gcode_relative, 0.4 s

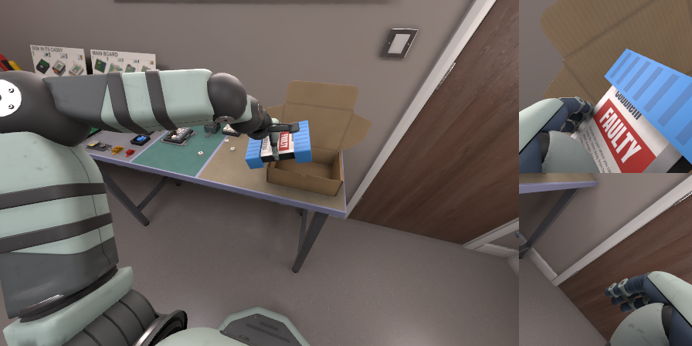R 367 -425 940, 0 0 -100, 100 0 0, 81, tips 13 -10 103, 18 89 104, 3 90 105, -11 90 102. L 547 85 954, 16 -30 -94, -98 -15 -12, 81, tips 12 11 102, 18 -98 98, 3 -97 102, -10 -97 98. Base. Head 16 45. Camera 132 22 1259, 68 20 -71, 28 -96 0

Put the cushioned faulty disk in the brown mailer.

T1 G91 G1 X-0.1 Y-1.1 Z-0.5
T2 G91 G1 X25.4 Y-73.1 Z-20.2 A13.5 B7.9 C-6.3 S80.6
